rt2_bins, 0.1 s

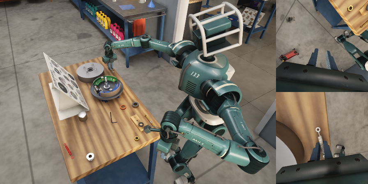R 487 -610 14, 0 -1 -100, -95 -32 1, 13. L 384 359 206, -1 -1 -100, -71 -71 1, 26. Base. Camera 614 754 947, -20 -72 -67, -97 26 1

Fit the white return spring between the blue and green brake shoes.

0 128 128 128 128 128 128 254 128 128 128 128 128 128 194 128 128 128
